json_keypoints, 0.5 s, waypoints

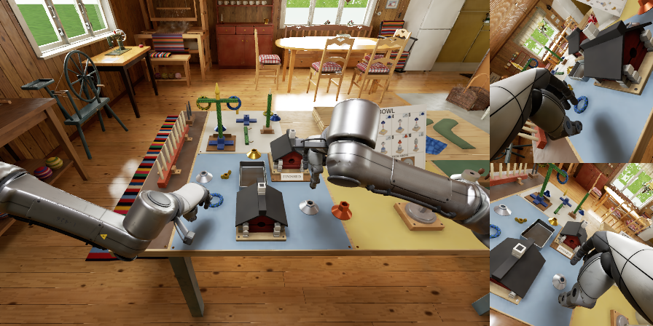R 593 -172 259, 0 1 -100, 100 -2 0, 39, tips 12 13 134, 16 88 136, 7 47 80, -11 43 71. L 580 139 123, 32 7 -95, -84 48 -24, 31, tips 15 -27 134, 26 -74 136, 7 -74 135, -11 -43 71. Base. Head 0 38. Camera 142 0 647, 79 0 -62, 0 -100 0
{"right": {"points": [592.1, -172.8, 379.3, 563.3, -171.6, 259.2, 621.9, -172.6, 259.5], "thumb": [12.4, 12.8, 134.0], "index": [16.4, 88.3, 135.6], "middle": [7.1, 47.0, 79.6], "ring": [-10.7, 43.1, 71.1]}, "left": {"points": [541.9, 129.9, 236.6, 558.5, 151.1, 116.9, 601.1, 126.5, 129.2], "thumb": [14.7, -27.1, 134.2], "index": [25.7, -74.0, 135.6], "middle": [6.6, -73.9, 134.9], "ring": [-11.0, -43.2, 71.2]}, "base": [0.0, 0.0, 0.000], "head": [0.000, 0.659]}

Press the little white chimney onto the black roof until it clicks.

{"right": {"points": [588.0, -185.1, 382.3, 558.7, -184.2, 262.4, 616.9, -185.4, 262.2], "thumb": [12.4, 13.6, 133.8], "index": [16.2, 87.6, 135.6], "middle": [7.1, 47.1, 79.4], "ring": [-10.7, 43.3, 70.7]}, "left": {"points": [541.9, 129.8, 236.5, 558.4, 151.1, 116.8, 601.2, 126.4, 129.1], "thumb": [14.6, -27.2, 134.2]}, "base": [0.0, 0.1, 0.000], "head": [-0.001, 0.659]}
